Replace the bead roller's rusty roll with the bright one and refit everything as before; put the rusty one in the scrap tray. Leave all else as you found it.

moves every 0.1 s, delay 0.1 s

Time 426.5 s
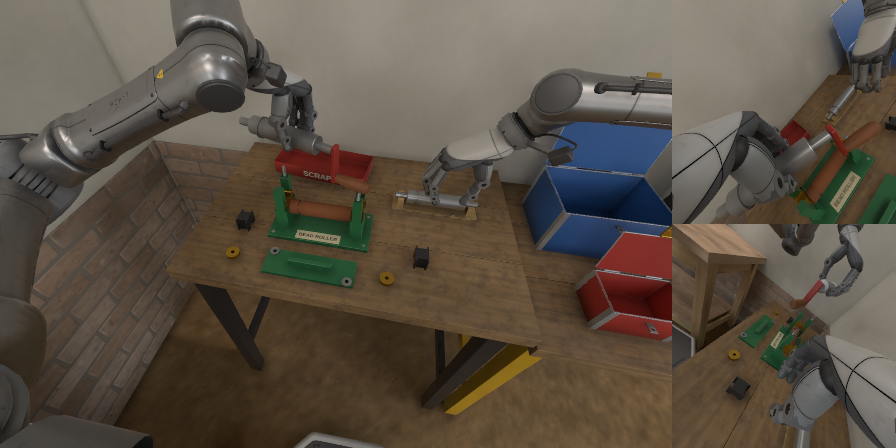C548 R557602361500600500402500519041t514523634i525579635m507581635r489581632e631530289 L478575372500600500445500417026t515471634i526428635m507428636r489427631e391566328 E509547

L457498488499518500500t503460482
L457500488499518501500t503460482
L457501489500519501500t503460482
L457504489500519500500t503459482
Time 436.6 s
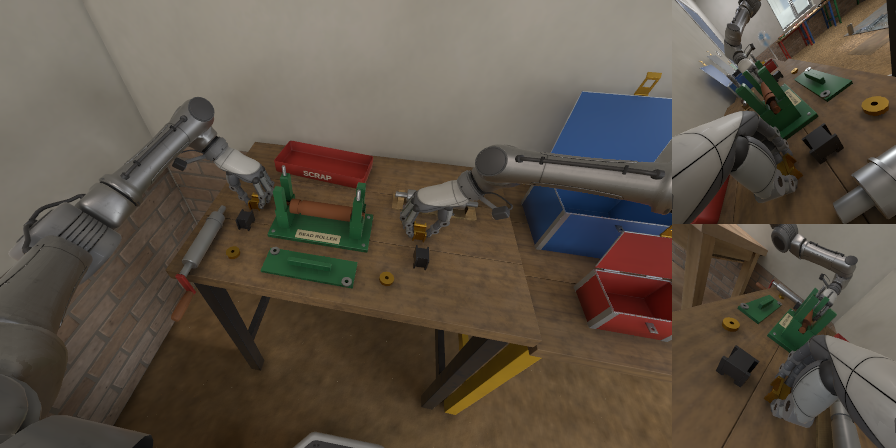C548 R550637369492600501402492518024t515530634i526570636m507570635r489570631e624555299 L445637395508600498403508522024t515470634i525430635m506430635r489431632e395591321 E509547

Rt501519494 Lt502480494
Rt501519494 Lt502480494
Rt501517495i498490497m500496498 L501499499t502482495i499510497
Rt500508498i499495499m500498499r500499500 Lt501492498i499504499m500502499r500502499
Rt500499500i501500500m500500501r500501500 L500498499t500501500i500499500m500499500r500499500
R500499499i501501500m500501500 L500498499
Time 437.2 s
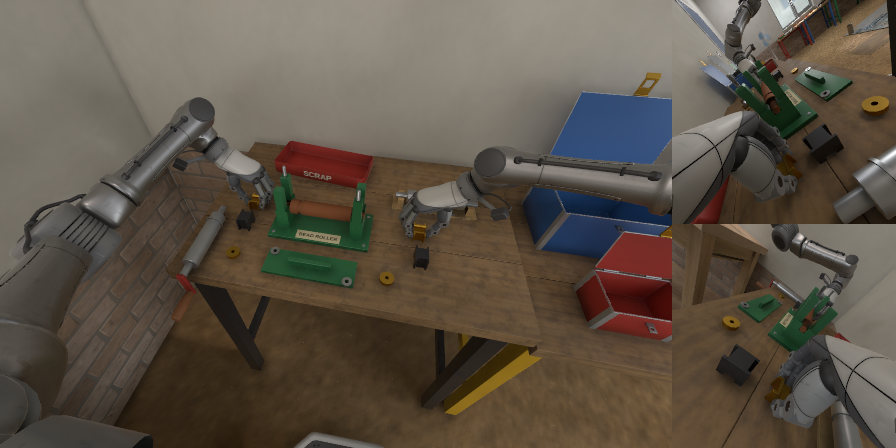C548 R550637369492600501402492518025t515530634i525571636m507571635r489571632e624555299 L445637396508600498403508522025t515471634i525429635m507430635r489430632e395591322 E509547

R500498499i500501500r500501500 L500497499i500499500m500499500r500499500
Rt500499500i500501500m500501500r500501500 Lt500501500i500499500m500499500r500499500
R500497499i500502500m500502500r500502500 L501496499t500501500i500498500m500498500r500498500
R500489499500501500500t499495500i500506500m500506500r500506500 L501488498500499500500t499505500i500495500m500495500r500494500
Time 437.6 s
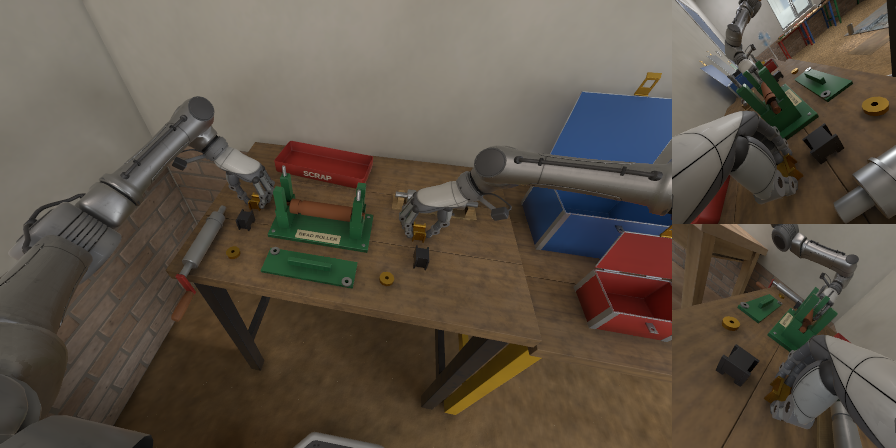C548 R550637369492600501402492518028t515528634i526572636m507572636r489572632e624555299 L445637396508600498403508522029t515473634i525428636m507428635r489429632e395591322 E509547

R501480499500503500500t500499500i499501500m500501500r500502500 L501476498500497500500t500500499i500499500m500499500r500498500
R502476501500511499500t499497500i499503500m500503500r500503500 L501465498500489501500t500502500i500498500m500497500r500496500
R504478505499520499500t499495500i499505500m500505500r500505500 L503456497499480501500t499504500i500496500m500495500r500494500
R506482509499526499500t499493500i500507500m500507500r500507500e499464499 L507452495499474501500t499506500i500493500m500493500r500492500
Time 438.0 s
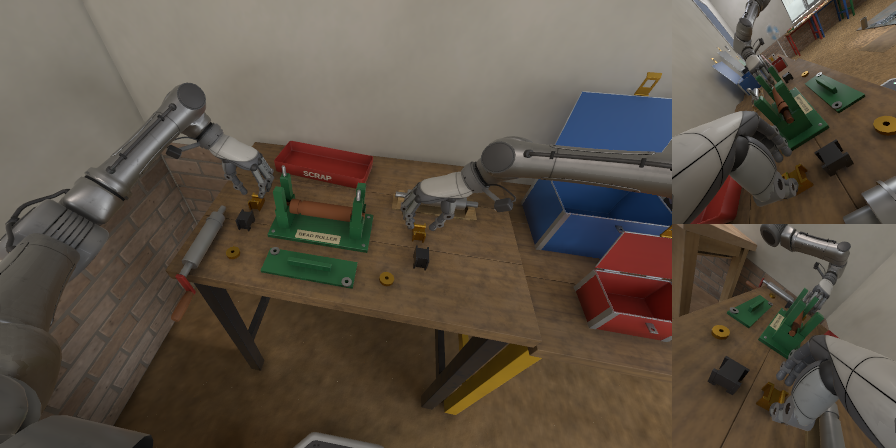C548 R550629370493600502405493529035t514525634i525576636m507576636r489577632e625549298 L445625395507600499401507510034t514475634i525425636m507424635r489424632e392588320 E509547

R507486513499528499500t499495500e493461503 L511452495499473501500t499505500
R509489515499527499500e490467505 L516455493499473501500
R510492515499526499500e495485502 L521457491500473501500m500499500
R510494515500527499500e503510499 L528463488499473500500
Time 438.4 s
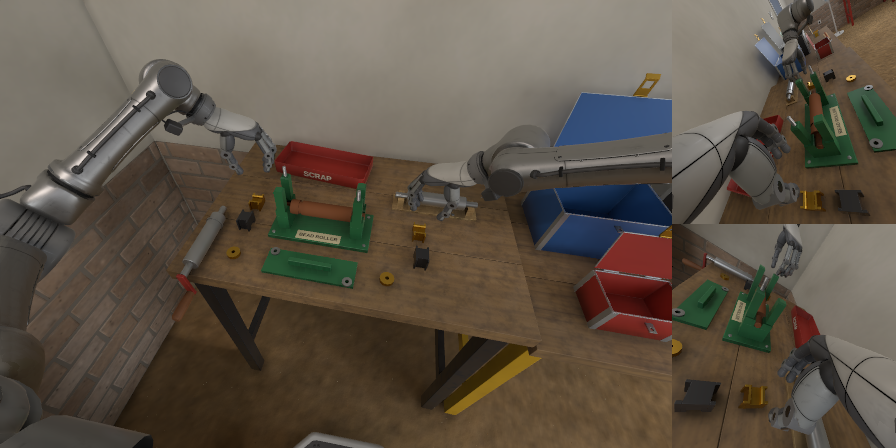C548 R554624376495600501424496565047t513519634i525582636m507582636r489583632e624534298 L451605394505600500405505470046t513480634i525418636m507418635r489417632e384584316 E509547

R510496516500527499500 L534468486499473500500
R511496518500528499500 L540474484499473501500
R512497518500528499500 L542482483499473501500
R511498519500528499500 L544488483499473501500
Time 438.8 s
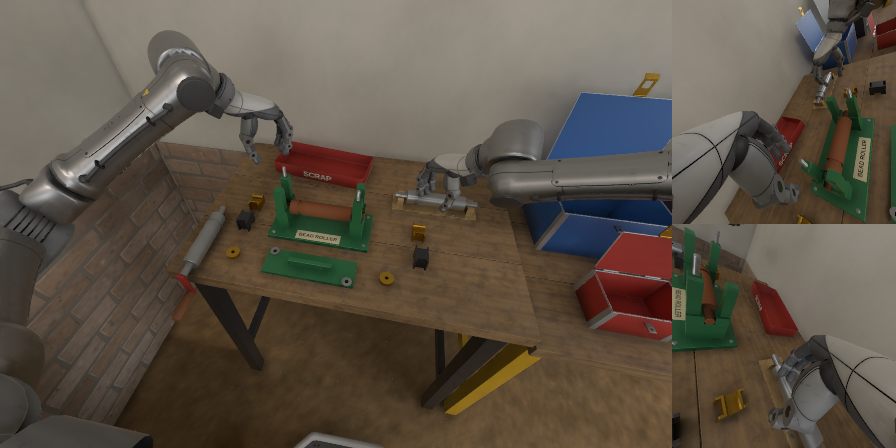C548 R558622384497600501456498590047t513519634i525582636m507582636r489583632e626539297 L466593388503600501425503434046t513481634i525418636m507418635r489417632e384581318 E509547

R511498519500527499500 L545493482499473501500
R511499518499527499500e485508514 L544501482499473501500
R511499517499527498500 L542509482499473501500
R508499514499523498500 L531520487499477501500
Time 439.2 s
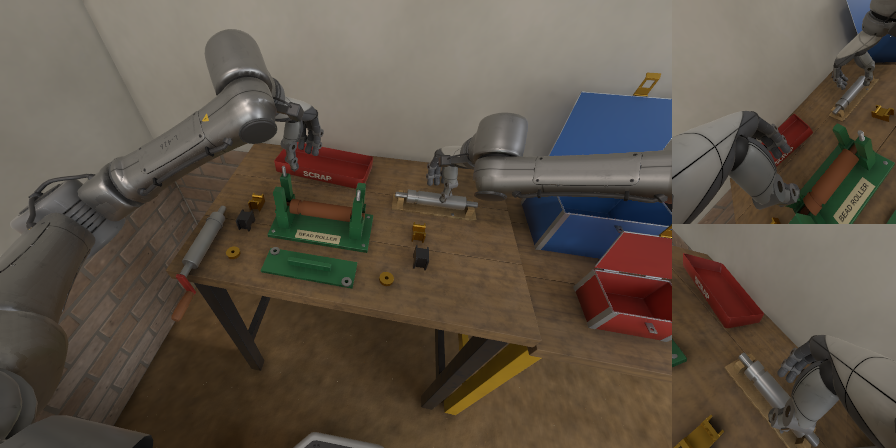C548 R563621392498600500495500600047t513519634i525582636m507582636r489583632e623544300 L484592380501600500457501410046t513481634i525418636m507418635r489417632e398583327 E509547

R506499510500516499500 L517529493500484501500
R503500505500509499500 L505534496500491500500
R501499501 L500535498
R499498500500501499500 L499534499500500500500
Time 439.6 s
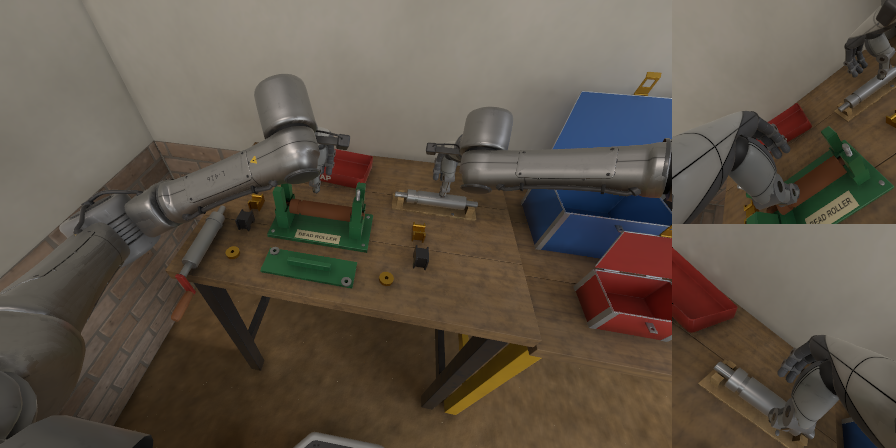C548 R565621396499600500516500599047t513519634i525582636m507582636r489583632e618546304 L491604378500600500477500403046t513481634i525418636m507418635r489417632e408591328 E509547

R500499499 L500534499
L500533499
L500532499
L499527499
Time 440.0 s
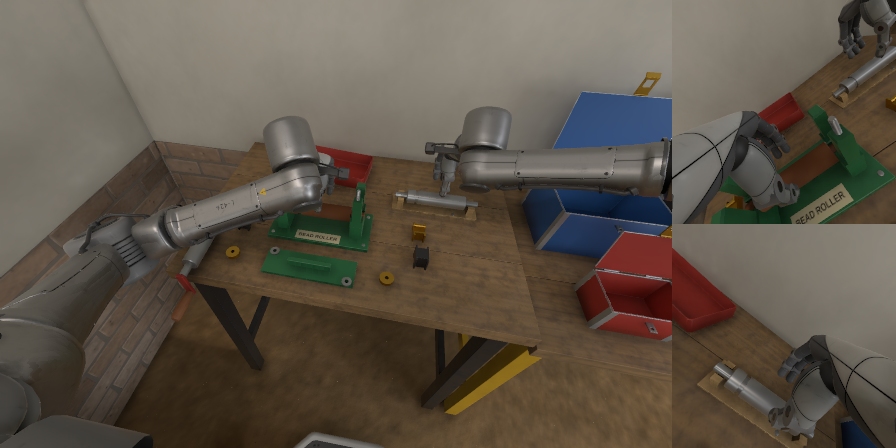C548 R565621396500600500516500599047t513519634i525582636m507582636r489583632e618546304 L491619378500600500477500403047t513481634i525418636m507418635r489417632e407599323 E509547

L499519499t500499500i500501500m500501500r500501500
L500511499t501495500i500505500m500504500r500505500
Lt501492500i500508500m500508500r500508500
L500500499t502490500i500510500m500510500r500510500
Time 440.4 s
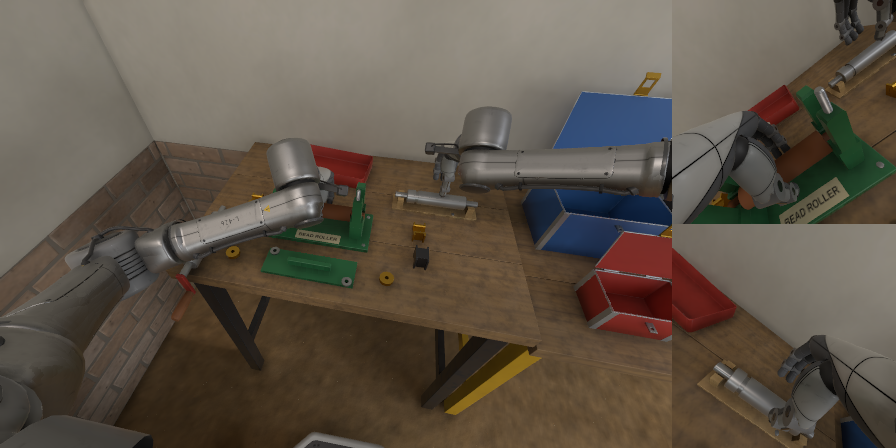C548 R565621396500600500516500599047t513519634i525582636m507582636r489583632e618546305 L491627378500600500477500403041t514478634i525421636m507420635r489420632e407603320 E509547

Lt502489500i500508500m500511500r500511500
Lt500501500i500503500m500505500r500506500
Lt501489497i499507498m500503498r500503499
Lt503472491i498515495m499506496r500506498
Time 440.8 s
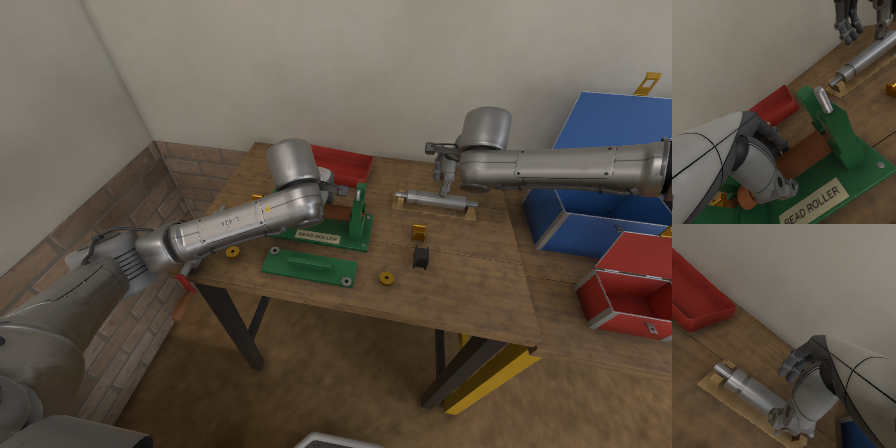C548 R565621396500600500516500599047t513519634i525582636m507582636r489583632e618546304 L491627378500600500477500403032t514475635i525427636m507428636r489428632e407603320 E509547

Lt505458483i497522492m499510495r500507498
Lt505458483i498523492m499511496
Lt505458482i498524491m500512495r500507498
Lt505459483m500512496
Lt505459483
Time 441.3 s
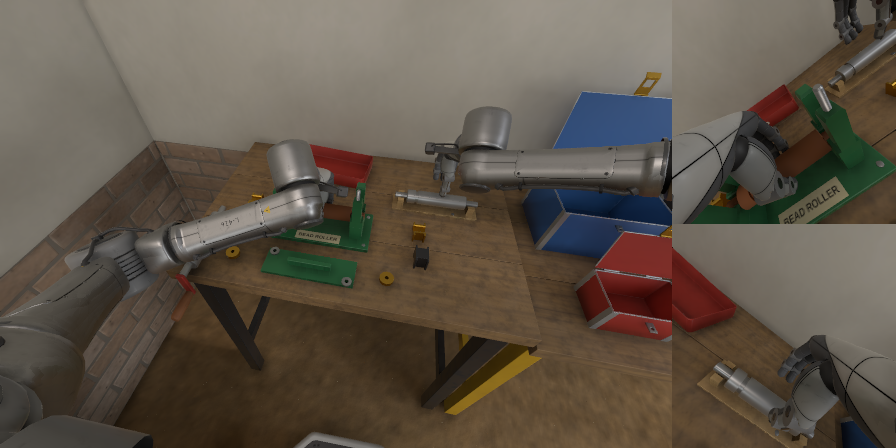C548 R565621396500600500516500599047t513519634i525582636m507582636r489583632e618546304 L491627378500600500477500403027t515472634i525429635m506428635r488428632e407604320 E509547

R499499499 Lt505459483
L499497499t505459482
R499499500 Lt505459482
Lt504459482
Lt504459482
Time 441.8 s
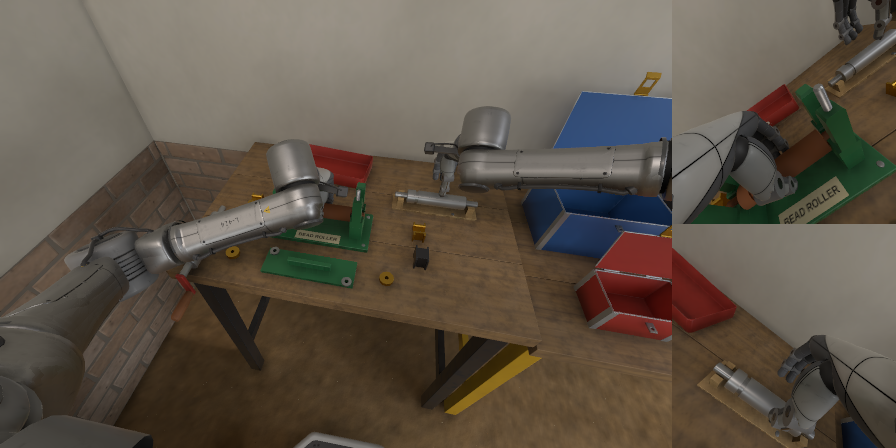C548 R565622396500600500516500599047t513519634i525582636m507582636r489583632e618546305 L491627378500600500477500403027t515472634i525428635m506428635r488428632e406604320 E509547

Lt504459482
L500494499t504459482
L500483499t504459482
L500471499t504459482
L499462499t504459483r500508497
L500456498t504459483
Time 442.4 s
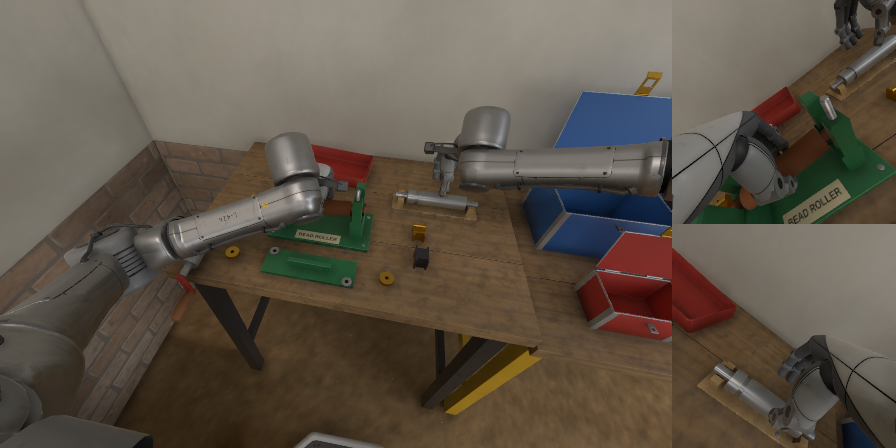C548 R565622396500600500516500599047t513519634i525582636m507582636r489583632e618546304 L491623377500600500477500403028t515472634i525428635m507428636r488428632e407602321 E509547

L500457499t504459483e504479515
L500460499t504459482r500507498e504479514
R500499498 L500462499t504459482e505480513
L500462500t504459483e507480513
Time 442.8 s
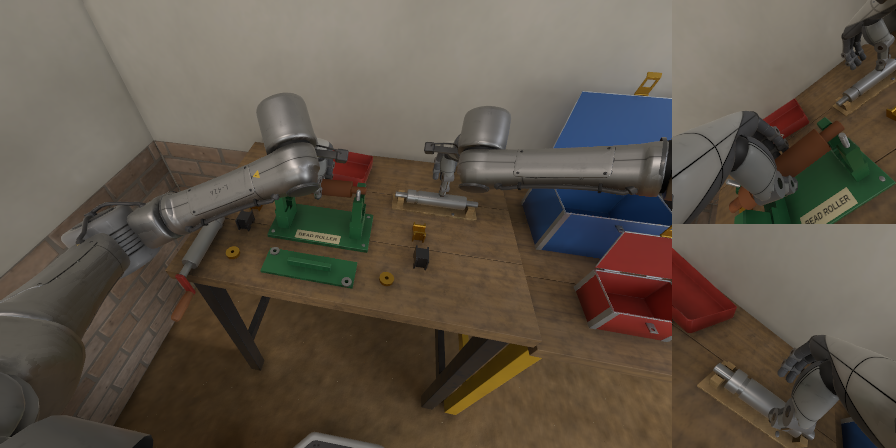C548 R565621396500600500516500599047t513519634i525582636m507582636r489583632e618546304 L491607377500600500477500403028t515472634i525429635m507428636r488428632e408594326 E509547

L500463503t504459483e506481512
L500467512500501501500t504459483e507480512
L500477531499502501500t504459483e508480512
L500488546498502500500t504459483e510482511
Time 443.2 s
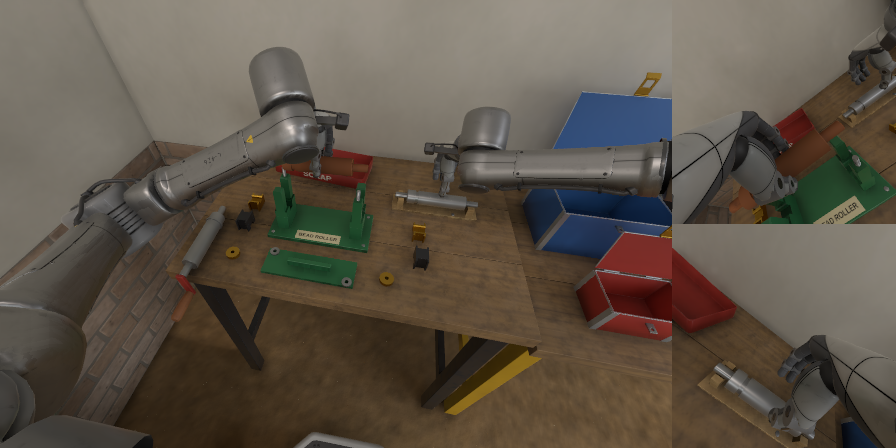C548 R565622396500600500516500599047t513519634i525582636m507582636r489583632e618546304 L491594380500600500476500403028t515472634i525429635m507428636r488428632e411586331 E509547

L499495553499502500500t504459483r501507498e513485510
L499498554500502500500t504459483e516483511
L499501553500502501500t504459483
L499505551500503501500t504459483
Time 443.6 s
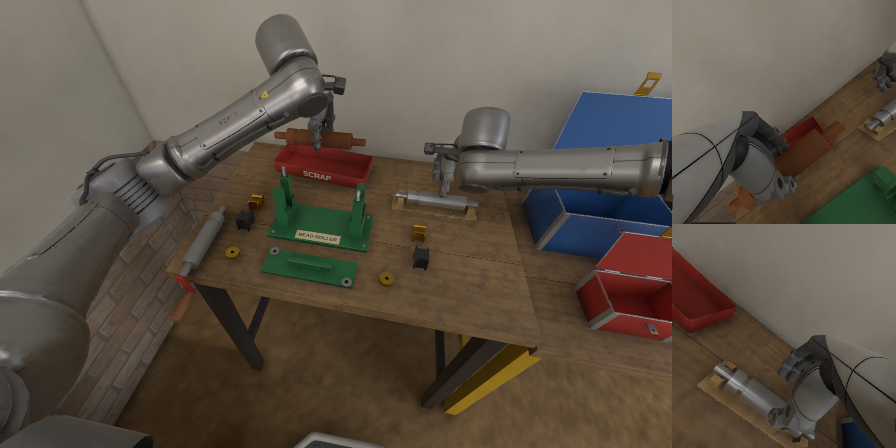C548 R565622396500600500516500599047t513519634i525582636m507582636r489583632e618546304 L491592402499600496473496404028t515472634i525429635m507428636r489428632e416579335 E509547

L499512549500503500500t504459483
L498519547500502500500t504459482
L499528541500502500500t504459483
L499535533501502500500t504459483m500513495
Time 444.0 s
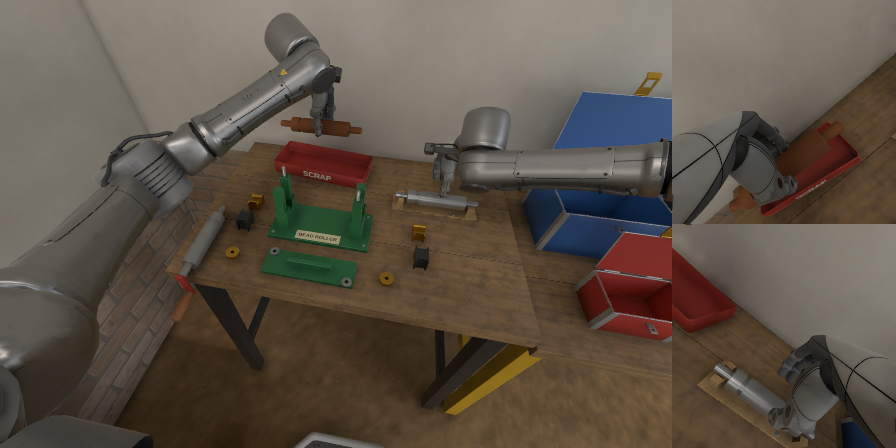C548 R565622396500600500516500599047t513519634i525582636m507582636r489583632e618546304 L490599424498600493469493405028t515472634i525428635m507428636r489428632e426574339 E509547

L499541523501502501500t504459482
L499542513501502501500t504459482
L500534505501501500500t504459482
L499522500501501500500t504459482
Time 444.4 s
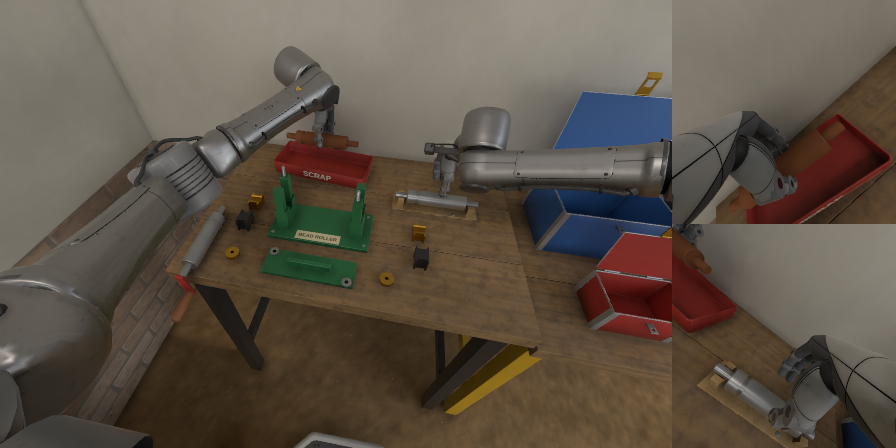C548 R565622395500600500516500599047t513519634i525582636m507582636r489583632e618546304 L490618435497600492466491406028t515472634i526429635m507428636r489428632e437576340 E509547

L500508498t504459482
Lt504459482
Lt504459483
Lt504459483
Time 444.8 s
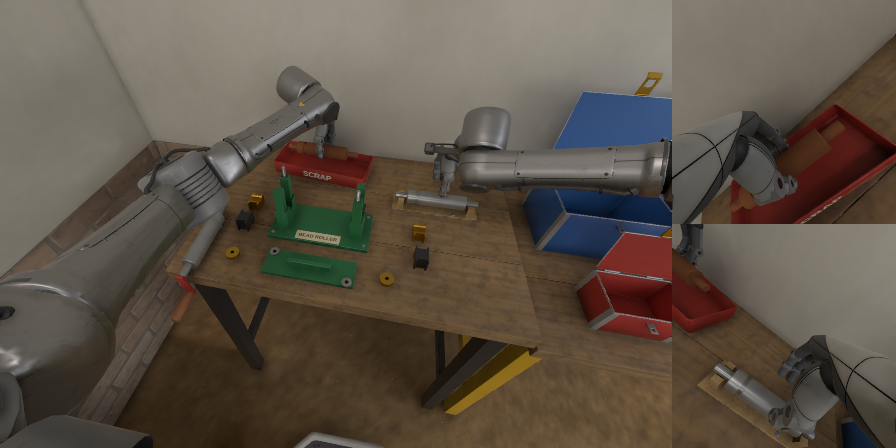C548 R565622395500600500516500599047t513519634i525582636m507582636r489583632e618546304 L490625436498600492465492407028t515472634i526429635m507428636r489428632e438579339 E509547

Lt504459483
Lt504459482
L499494497t504459482m499513494
L499494496t504459483
Lt504460483
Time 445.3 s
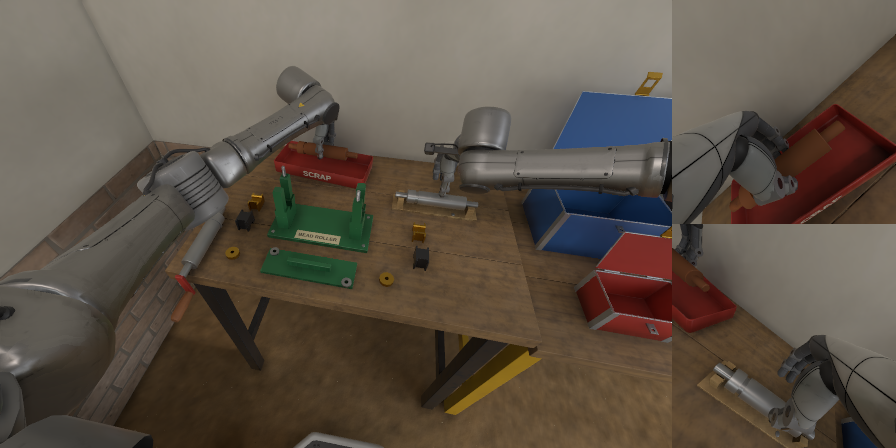C548 R565622395500600500516500599047t513519634i525582636m507582636r489583632e618546304 L490625436497600492465492407028t515472634i526429635m507428636r489428632e438579339 E509547

Lt504459483
Lt504459483
L500495498t504460483
R499505498 L501500497499499503500t504460483
R499515497 L502508497498499506500t504460483
R500522497 L503516497498500505500t504460484i497523492
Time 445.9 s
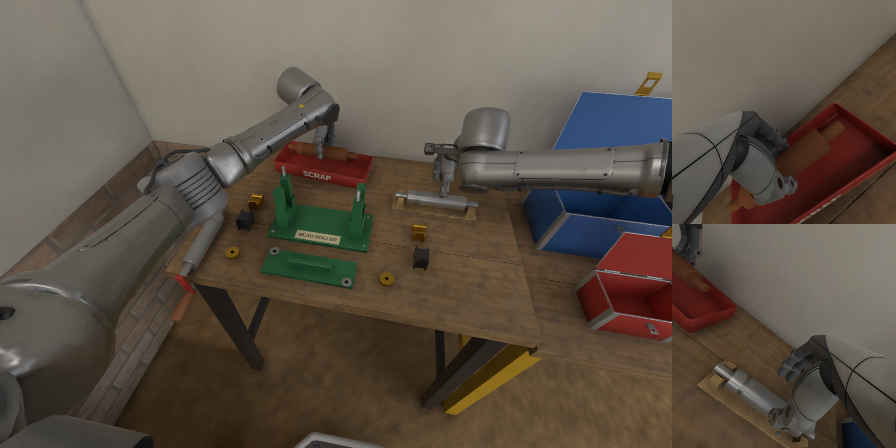C548 R565623395500600500516500599047t513519634i525582636m507582636r489583632e618547304 L490626436496600492466491407028t515472634i526429635m507428636r489428632e439579339 E509547

R500524497 L502521497500500503500t504460484
R499520498e493514505 L500518497t504460484
R499514498t500501500i500498500m500499500r500499500 L499509498t504461484
R500507498t501505501i500495500m500495500r500495500 L499500498t504460484
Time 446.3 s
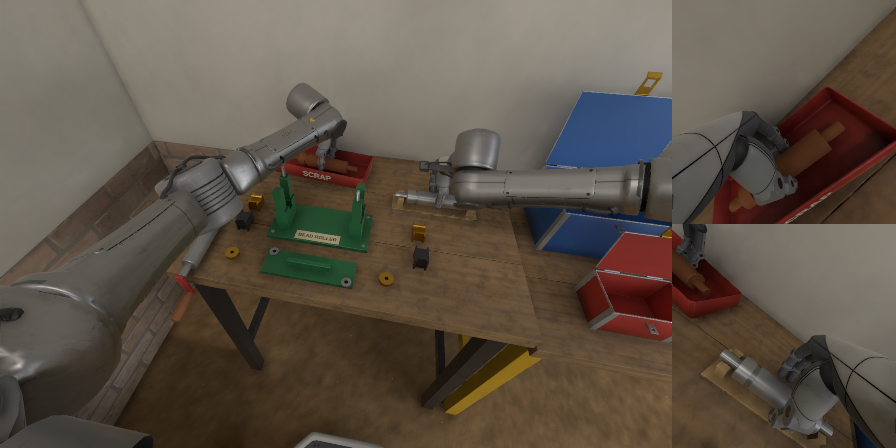C548 R564633395500600499516501599047t513519634i525582636m507582636r489583632e616553304 L490636435491599490467487407028t515472634i526429636m507428636r489428632e444582338 E509547

R500503497t501508501i500491500m500492500r500492500 L500497496500500500500t504460484
Rt502510500i500490500m500490500r500490500 Lt504460484
R500499499t502511500m500489500r500489500 Lt504460484
Rt500501499i500498499m500494499r500494500 Lt504460484
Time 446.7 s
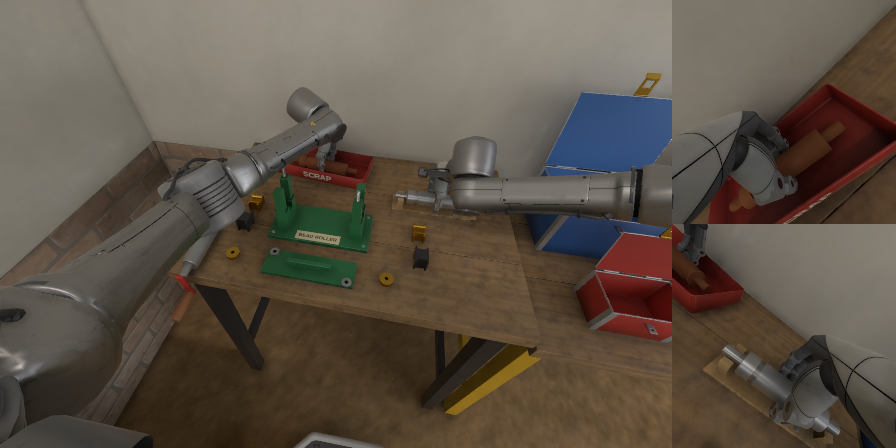C548 R565636395500600500516500599032t514526635i525574636m507575636r489575632e616555305 L491637436491599490467488406028t515472634i526429636m507428635r489428632e445582338 E509547

Rt501511497i499492498m500498498r500497499 Lt504460484
Rt503527491i498484495m499494496r500494498 Lt504460484
Rt505541484i497477493m499490496r500493498 Lt504460484
Rt505541483i497477492m499489496r500493498 Lt504460484
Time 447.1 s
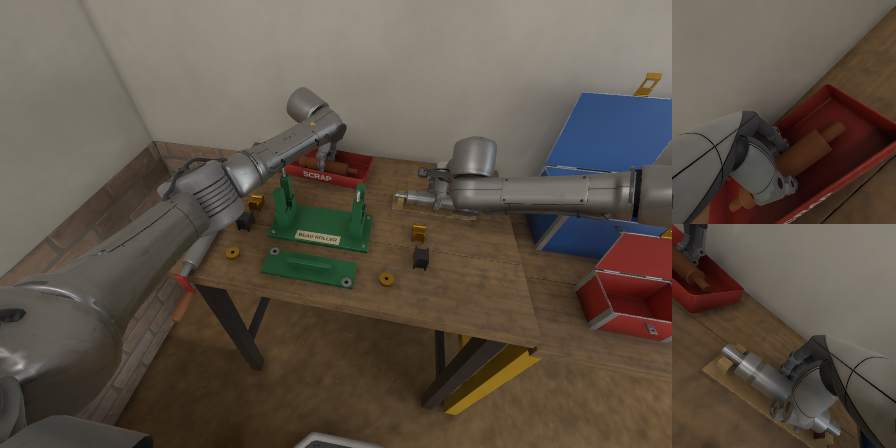C548 R565636395500600500516500599028t515527634i525572635m507572635r489572632e616555305 L491637436491599490467488407028t515472634i526429636m507428635r489428632e444582338 E509547

Rt505540483m500489496 Lt504460484
Rt504539483i498477491 Lt504460484
Rt504539484 Lt504460484
Rt504539484r500492497 Lt504460484
R499495499t504539483 Lt504460484
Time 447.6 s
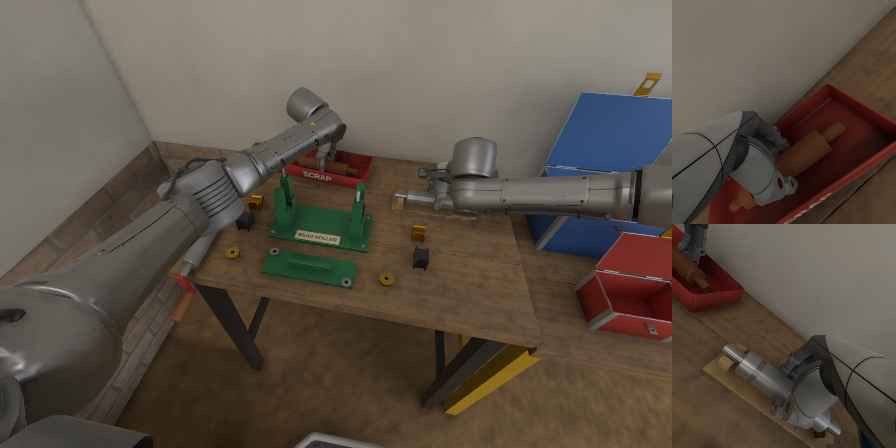C548 R565636395500600500516500599026t515529634i526571636m507571635r489572632e616555305 L491637436491599490467488407028t515473634i526429636m507428635r489428632e444582338 E509547

Rt504539483 Lt504460484
Rt504539483r500493498 Lt504460484
Rt504539483 Lt504460484
Rt504539483 Lt504460484
Rt504539483 Lt504460484
Rt504539483 Lt504460484
R500491499t504539483 L499500497t502473491i498515495m499508497r500505498
R500480499t504539483 L499499497t500493498i499504499m500502499r500501500
